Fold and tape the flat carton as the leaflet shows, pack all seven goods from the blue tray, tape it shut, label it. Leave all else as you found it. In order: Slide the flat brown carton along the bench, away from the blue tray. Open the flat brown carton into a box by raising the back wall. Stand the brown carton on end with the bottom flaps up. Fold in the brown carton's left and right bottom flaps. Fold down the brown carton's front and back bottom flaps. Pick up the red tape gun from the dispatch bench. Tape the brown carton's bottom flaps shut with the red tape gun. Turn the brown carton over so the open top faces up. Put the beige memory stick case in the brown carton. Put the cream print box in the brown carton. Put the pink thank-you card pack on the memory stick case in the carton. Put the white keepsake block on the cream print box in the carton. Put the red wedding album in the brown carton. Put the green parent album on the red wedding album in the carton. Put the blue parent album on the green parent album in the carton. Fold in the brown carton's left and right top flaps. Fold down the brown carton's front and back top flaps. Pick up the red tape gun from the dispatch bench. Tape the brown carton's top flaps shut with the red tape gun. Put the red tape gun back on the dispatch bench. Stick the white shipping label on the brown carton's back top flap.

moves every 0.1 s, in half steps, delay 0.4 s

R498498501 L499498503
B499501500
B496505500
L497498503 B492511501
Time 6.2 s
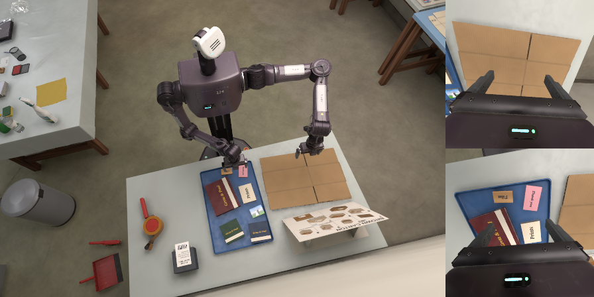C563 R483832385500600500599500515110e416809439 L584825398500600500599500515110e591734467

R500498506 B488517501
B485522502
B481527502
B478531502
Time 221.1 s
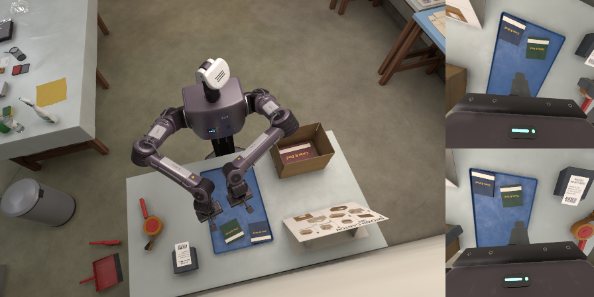C563 R457798309506600495409503458000e396715361 L489798324502600493409499458000e538712384

R502606474 L499606473
R500604477 L500604477
R500604475e535582480 L502604476496500501500e471570476
R499588477 L501588478e471562483
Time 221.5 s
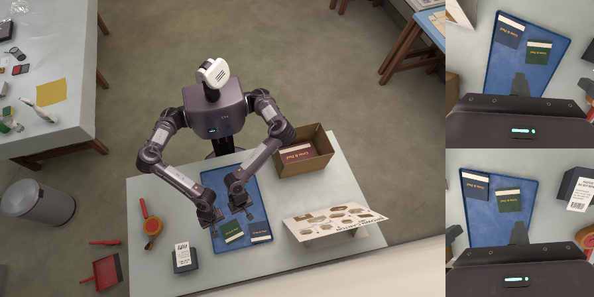C563 R457816304505600495409503458000e399725356 L490816319502600494409499458000e535723378

R501548489 L500546487e480540490
R499510498498502501500 Le490512497
L502496506
hold
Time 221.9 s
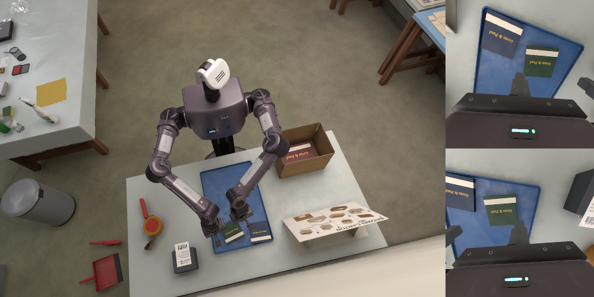C563 R457840297505600495410502457000e405740350 L490840312502600493409499458000e530737372

hold
R501498502
R501498502
R501498502 L501498502
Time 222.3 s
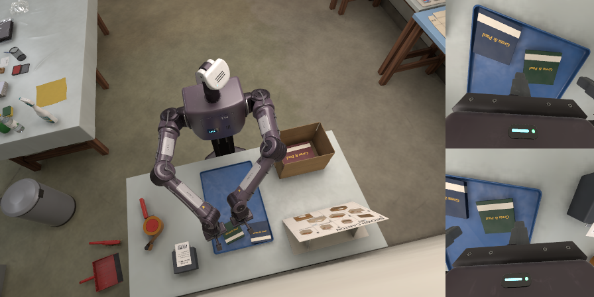C563 R457847295505600494409502458000e407744350 L489846311501600492409498458000e528741371

hold
hold
R501498502
R501500502 L501502504
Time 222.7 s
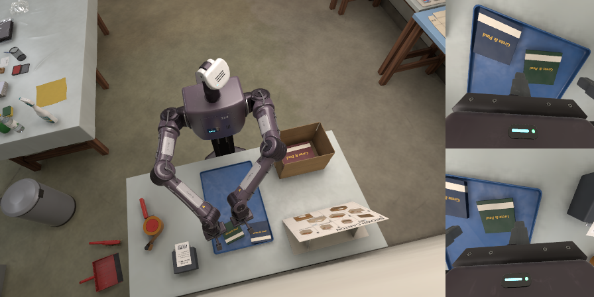C563 R457847295505600494409502458000e407744350 L490847310501600492409498458000e528741371

R499526504 L501528504e496536495
R499560504 L501560504
R501574504e520566495 L501574504
R501570504 L499570504e485566494
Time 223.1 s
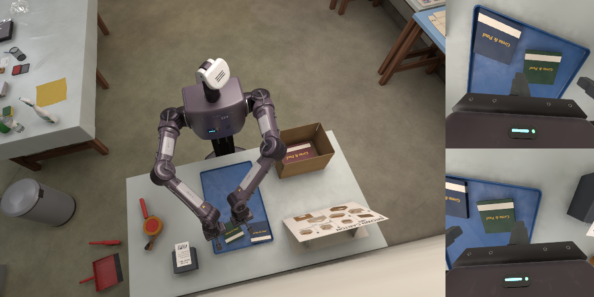C563 R457846295505600494409502458000e407744350 L489846310501600492409498458000e528741371

R498558505 L499558504500500500500e487564500
R499542504 L501544504e484544503
R506522506 L497522503
R510506509 L492506501
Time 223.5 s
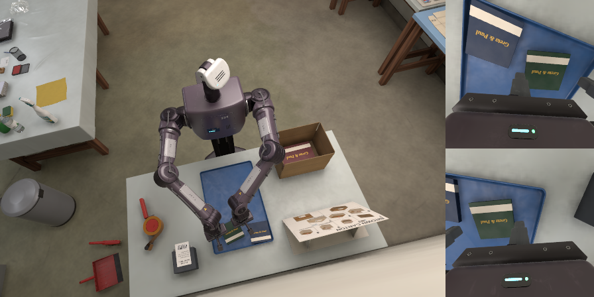C563 R457857295505600494409502458000e409752349 L490857311501600493409498458000e526750370

R512498511 L488498496
R513498508500498500500 L488498496
R509498508 L491498499
R509498508
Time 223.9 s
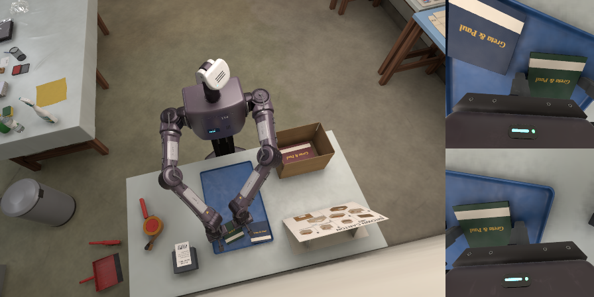C563 R457867296505600494409502458000e411759349 L489868311501600493409498458000e524759370

L492498501499500503500
hold
hold
R509476508 L492476501
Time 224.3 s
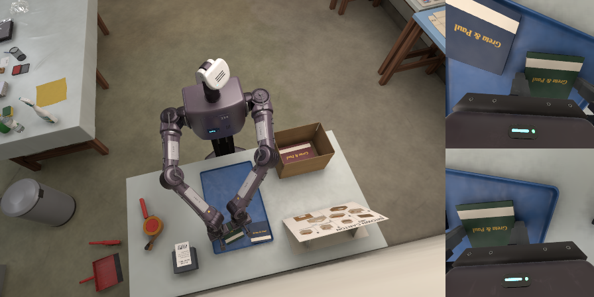C563 R459868296504600494409501458000e412759349 L488868310502600493409499458000e521760370

R511452507 L492452501
R511430509501500497500 L494428502
R513420514501502497500 L498418505499502503500
R523418524501508497500 L510418509499508503500
R536424536501512497500 L522424516499516503500
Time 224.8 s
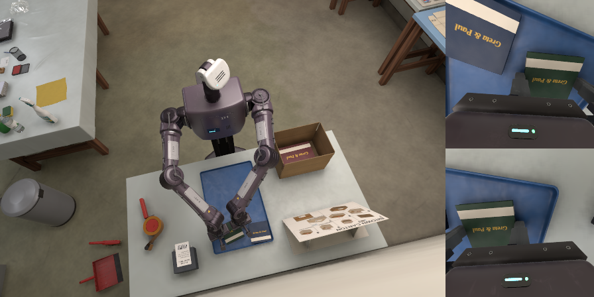C563 R459866296504600494409501458000e412758349 L488866310502600493410499457000e522759370

R546430548501518497500 L534428520499522504500
R552432554501522497500 L543432526499524504500
R555434555501524497500 L543434528499524504500
R555436557501524497500 L541434526499526504500
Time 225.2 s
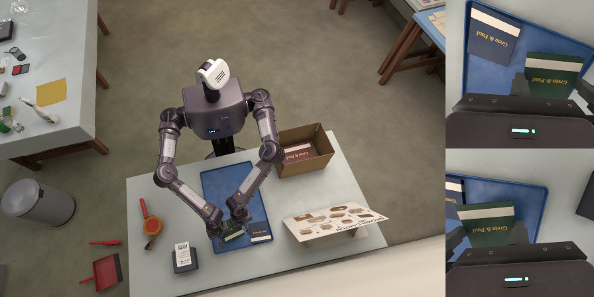C563 R460850298503600494408501461000e408749349 L489851311503600493409500460000e528748370

R555434555501522496500e523470505 L539434527499526503500
R555434555501522496500e527456510 L539434527501526502500
R555436555501524497500e537448515 L536436526501526504500
R555436555501524497500e540448518 L537436528499524504500
